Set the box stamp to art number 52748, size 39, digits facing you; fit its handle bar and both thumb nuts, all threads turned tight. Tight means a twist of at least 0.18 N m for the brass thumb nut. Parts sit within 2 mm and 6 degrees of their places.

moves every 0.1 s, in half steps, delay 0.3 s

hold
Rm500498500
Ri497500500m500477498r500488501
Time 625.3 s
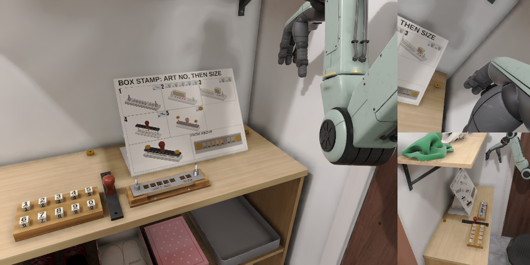C527 R565540440500600500494500600115t519487648i527625649m505626650r484626645e571553361

Ri495500500m501448482r500451492
Ri493500499m502435455r502430465
Rm502452449r503439437
Rm502479463r504470444
hold
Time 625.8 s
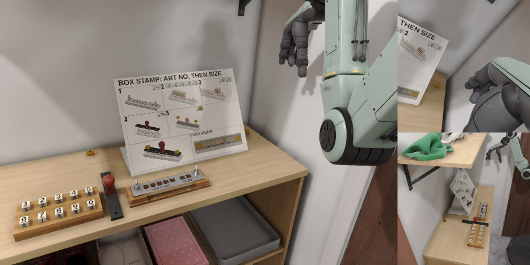C527 R565540440500600500494500600087t519487648i521623649m506564620r483564625e571553361

Rm501498492r500500491
Ri499500500m500499494
R489502495t500503501i500497500
R471504490t500507501i500494500
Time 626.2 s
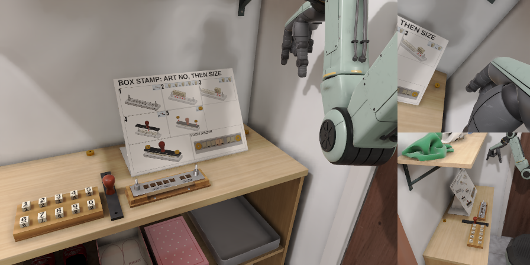C527 R565540440500600500494500600081t520487647i520621650m508553594r487548581e571553361

R441510478500498500500t500510501i500491500
R409516465500496500500t500511501i500491500
R388520460500494500500t500510500i500490500
R382526456500492500500t500511500i500489500
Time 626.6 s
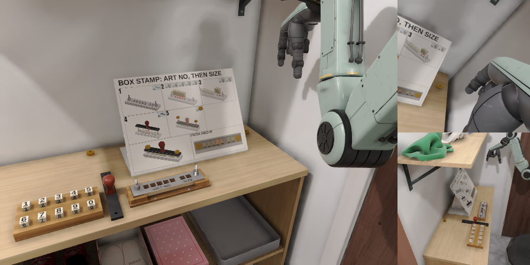C527 R558542438500600500494500600070t520494649i520614650m508552589r487548580e568554358

R382530456500490500500t500510500i500489500
R383532457502488501500t500510500i500489500
R383536457501488503500t500510500i500489500
R383538457501488503500t500509500i500489500
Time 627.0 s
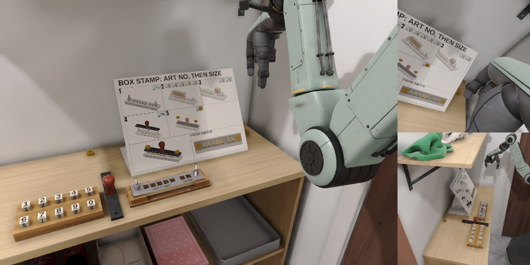C527 R530548427501600500487500599048t520508649i520599650m508552589r487548580e558558349

R383542457499488502500t500509500i500489500
R385544458499486502500t500510500i500495500
R387546459501486503500t500510500i500495500
R387548459501488503500t500500499r500500499
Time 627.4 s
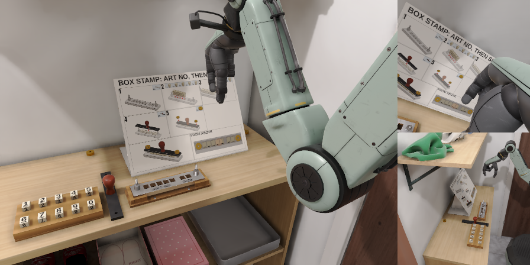C527 R504557417501600501478500598031t520519649i520586650m508552589r487548580e551560340

R388550457501488503500t500506499i501489498m500500499r500500498
R388552460501488503500t500501500i500499500m500501500r500500499
R390556461501488503500t500504500
R392560462501490503500i500501500
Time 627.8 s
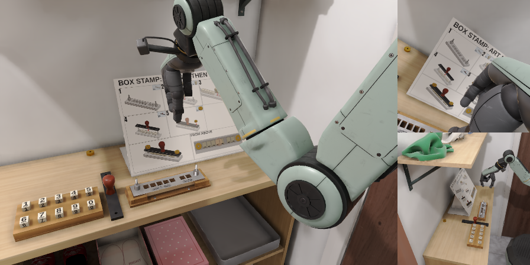C527 R479568408500600501469499595021t520526648i521579649m508552589r487548579e546560334

R395564462501490503500t500502500i500502500m500500501r500500501
R396566463501492503500
R406566466501494503500i499502500
R421562473
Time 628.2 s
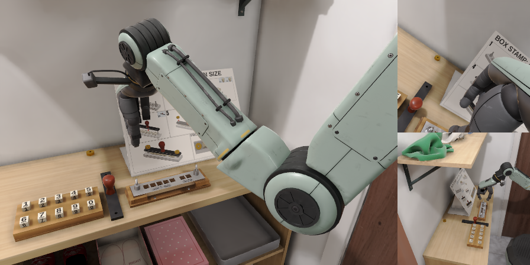C527 R455581399500600502462499592020t520528649i521581650m508553589r487548579e539559331

R443550482
R464534490
R483516497
R496506500
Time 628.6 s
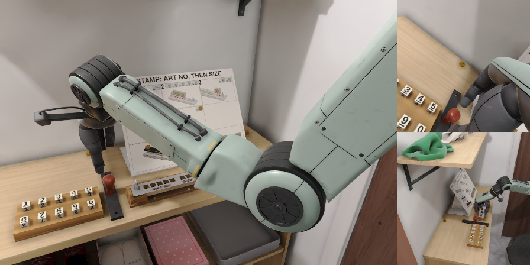C527 R440593393500600502460499592019t520529649i520583650m508553590r487548580e532556330

hold
hold
hold
hold
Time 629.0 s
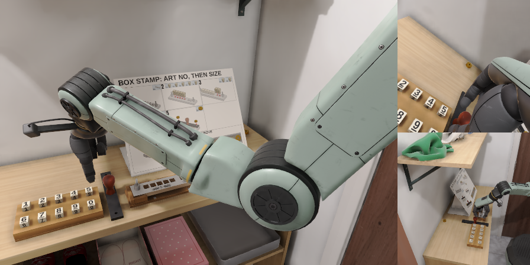C527 R438595393499600502460498592019t520529649i520583650m508553590r487548580e531556330

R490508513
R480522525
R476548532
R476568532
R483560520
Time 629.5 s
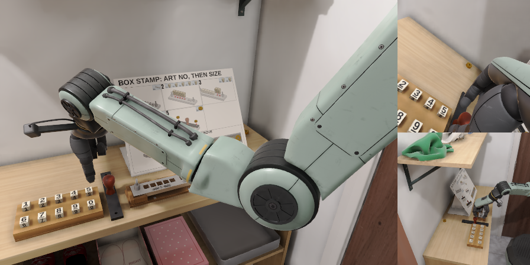C527 R437597395499600502460498592019t520529649i520583650m508553590r487548580e529555332

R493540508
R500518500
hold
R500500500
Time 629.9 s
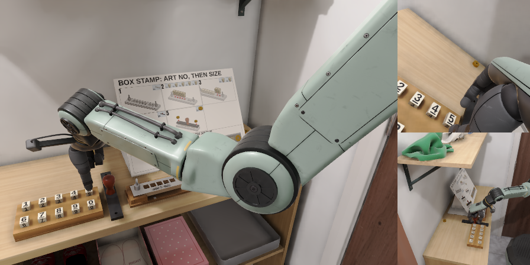C527 R432609400500600501460499592019t520529649i520583650m508553590r487548580e525553334

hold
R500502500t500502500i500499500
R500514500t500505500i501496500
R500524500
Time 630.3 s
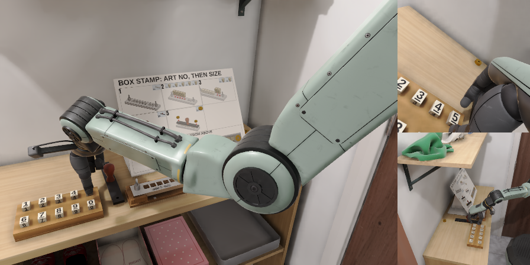C527 R432611400499600502460498592019t520529649i520583650m508553590r487548580e526553334

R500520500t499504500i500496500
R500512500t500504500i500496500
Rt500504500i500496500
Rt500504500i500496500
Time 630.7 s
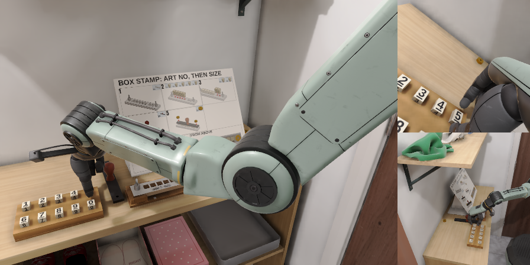C527 R432614400499600502460498592013t520534649i521579650m508553590r487548580e525553334

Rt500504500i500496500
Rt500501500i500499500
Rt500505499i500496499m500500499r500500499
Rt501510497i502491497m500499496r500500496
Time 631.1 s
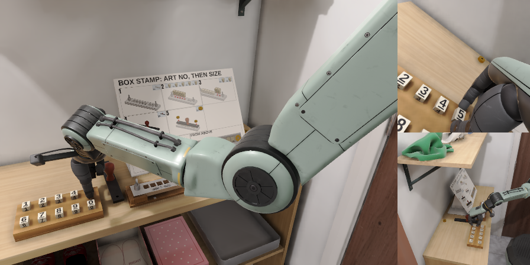C527 R432615400499600502460498592008t520537649i521575650m508553590r487548580e525553334

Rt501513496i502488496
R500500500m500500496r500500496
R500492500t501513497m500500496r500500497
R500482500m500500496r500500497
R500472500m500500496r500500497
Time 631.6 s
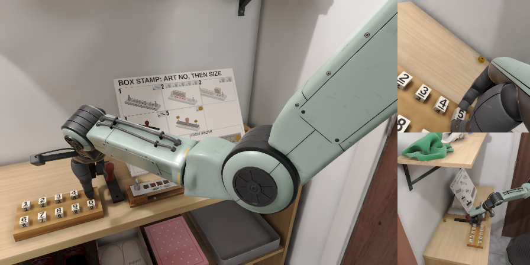C527 R432615400499600502460498592006t520538648i521574650m508552586r487549576e525553334

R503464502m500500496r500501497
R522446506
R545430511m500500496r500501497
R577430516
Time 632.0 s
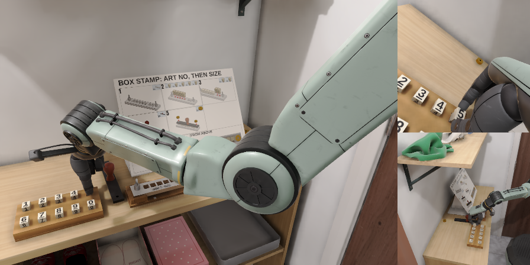C527 R432610400499600502460498592006t520538649i521574650m508552582r487549573e526553334

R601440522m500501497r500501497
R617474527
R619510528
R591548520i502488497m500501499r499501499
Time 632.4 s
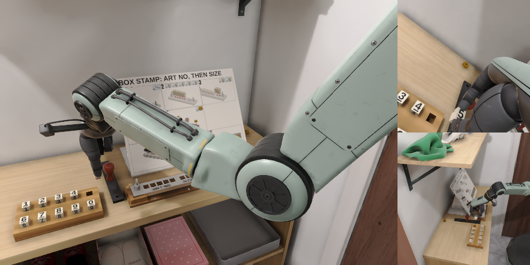C527 R445596403499600502460497592006t520538649i521574650m508552577r487550569e536558332

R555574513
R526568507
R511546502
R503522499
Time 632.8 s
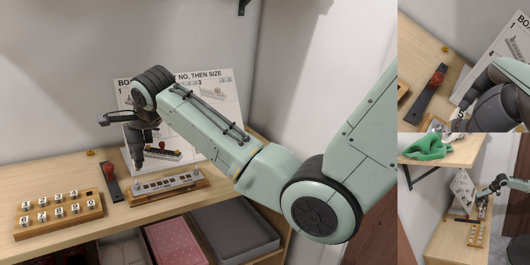C527 R467603408499600502460498592007t520539649i521574650m508554576r486551567e550562328

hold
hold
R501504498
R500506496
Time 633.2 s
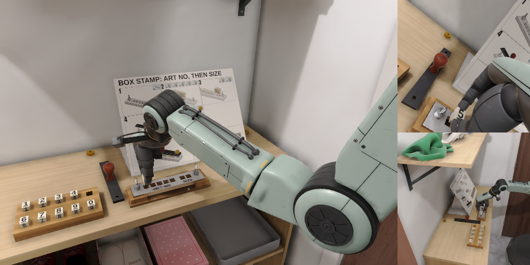C527 R468609408499600502460498592007t520539649i521574650m508554575r486551567e551563327

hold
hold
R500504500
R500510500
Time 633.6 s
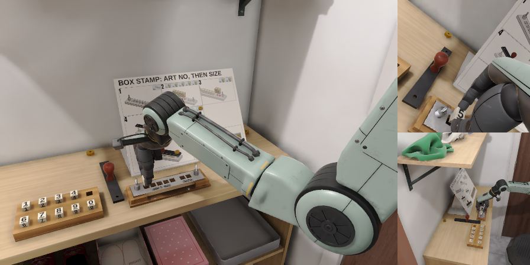C527 R469610408499600502460498592007t520539649i521574650m508554575r486551567e552563327

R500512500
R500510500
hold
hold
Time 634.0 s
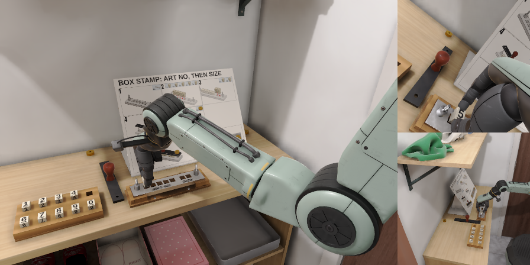C527 R469611408499600502460498592007t520539649i521574650m508554575r486551567e552563327

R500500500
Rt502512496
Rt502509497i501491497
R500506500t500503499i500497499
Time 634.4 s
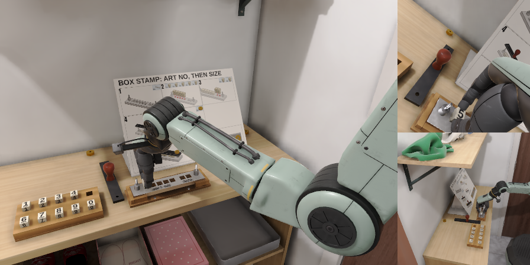C527 R469612408499600502460498592007t520539649i521574650m508554575r486551567e552563327

R500512500t499500500i500501500
R500512500t500499500
R500506500t500499500i500501500
Rt500499500i500501500
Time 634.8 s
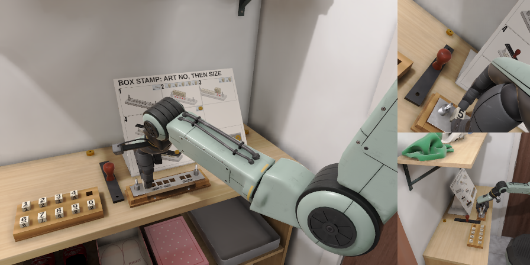C527 R469613408499600502460498592008t520538648i521575650m508554575r486551567e552563327

Rt500497500i500503500
R500498500t500492500i499506500m500498503r500499504
R500494500t500490500i499506500m500498508r500499506
R500482500t500494500i499504500m500498509r501499506
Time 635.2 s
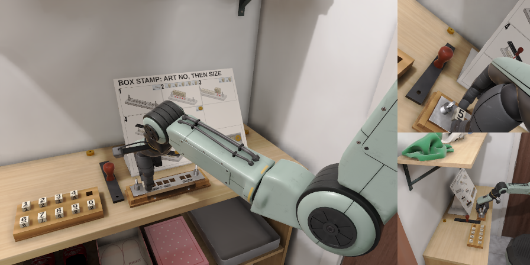C527 R469614408499600502460498592010t519536649i521577650m508554575r486551567e552563326

R496472500t500499500m500499508r501499507
R470462491m500500503r500499506
R439456481m500500503r500499505
R406464471m500500503r500499503
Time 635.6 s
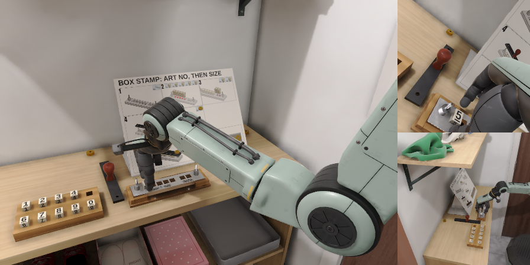C527 R468610407499600502460498592020t519528649i520583650m508551585r487550576e552563327

R384478464
R374488461m500501502
R375496459
R383502461
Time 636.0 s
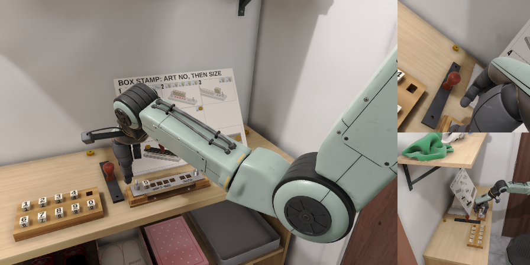C527 R446603401499600502460498592019t519529649i520583650m508551588r487548580e539559331

R390508466
R401516470
R417522475
R437524480
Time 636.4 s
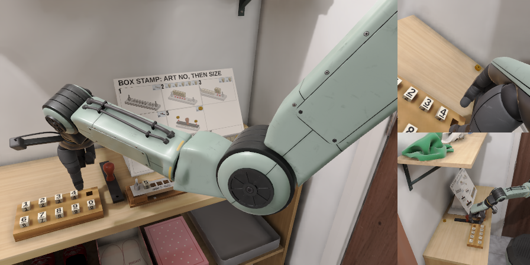C527 R420604392500600502460498592019t519529649i520583650m508552589r487548580e519549333

R461526488
R483522494
R496512500
hold
